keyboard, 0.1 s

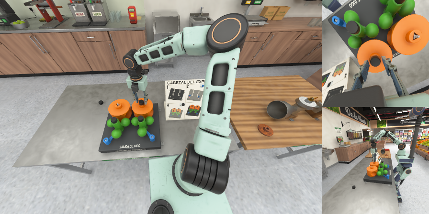R -128 529 456, -1 100 1, -98 -1 21, 48. Base. Camera 671, 0 80 61, 100 0 0

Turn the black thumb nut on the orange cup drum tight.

> q4 x40
